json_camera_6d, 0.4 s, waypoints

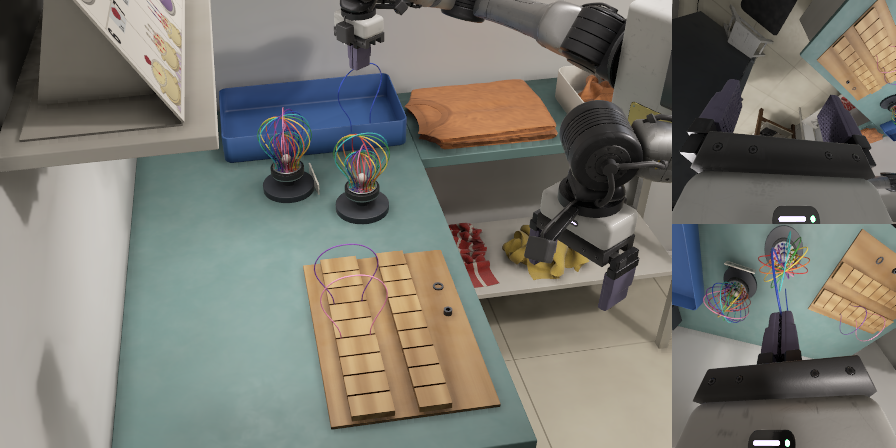R 49 -335 1741, 4 80 60, 66 43 -61, 1. L 282 56 988, 4 80 60, -60 -47 65, 94. Base. Camera 1976, -3 -80 -60
{"right": {"position": [0.049, -0.335, 1.741], "rotation": [0.746, -0.422, 0.515, 0.665, 0.429, -0.611], "gripper": 0.001}, "left": {"position": [0.282, 0.056, 0.988], "rotation": [-0.803, 0.381, -0.459, -0.595, -0.467, 0.654], "gripper": 0.094}, "base": [0.000, 0.000, 0.000]}

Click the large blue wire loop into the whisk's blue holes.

{"right": {"position": [0.051, -0.297, 1.770], "rotation": [0.746, -0.424, 0.515, 0.665, 0.429, -0.611], "gripper": 0.000}, "left": {"position": [0.282, 0.055, 0.988], "rotation": [-0.803, 0.381, -0.459, -0.596, -0.466, 0.654], "gripper": 0.094}, "base": [0.000, 0.000, 0.000]}
